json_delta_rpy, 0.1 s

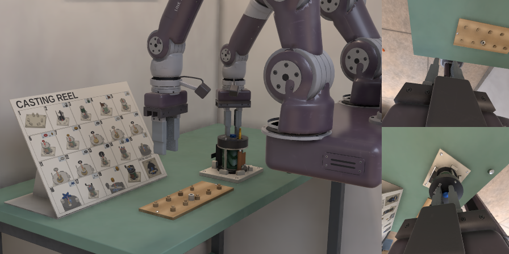R 472 -259 976, -1 1 -100, -73 -68 0, 18. L 369 190 1033, 0 0 -100, -1 -100 0, 32. Base. Camera -401 1183 1348, 57 -80 -21, -81 -58 1

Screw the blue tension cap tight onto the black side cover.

{"right": {"position": {"x": -0.8, "y": -0.2, "z": 0.4}, "rotation": {"roll": 0.0, "pitch": -0.1, "yaw": -4.1}, "grip": 0.13}}
